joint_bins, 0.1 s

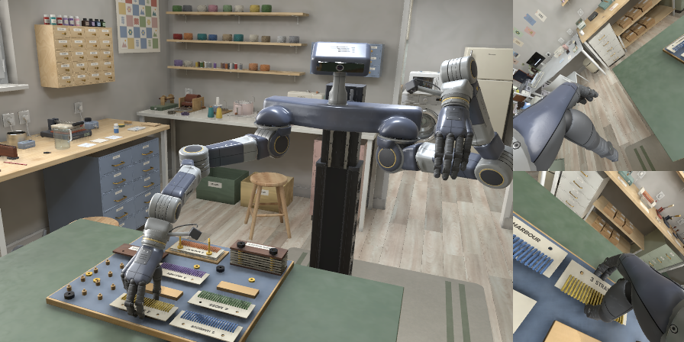R joints 31 83 -94 41 79 -46 15, 732 -291 860, 0 0 -100, 100 -1 0, 54, tips 15 12 125, 24 81 126, 6 81 125, -10 40 60, -21 40 54. L joints 60 100 -32 91 80 -115 26, 443 323 1211, 0 0 -100, -100 0 0, 96, tips 15 12 123, 21 -106 124, 4 -106 125, -13 -107 122, -28 -104 102. Torso joints 516. Base. Camera 1509 271 1482, -90 -34 -29, -36 93 3

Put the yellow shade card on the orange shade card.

130 130 128 131 128 126 130 106 128 128 128 128 128 128 128 128 128 128 128 128 128 128 128 128 128 128 128 128 128 128 255 128 128 128 128 128 128 128 128 128 128 128 128 128 128 128 128 128 128 128
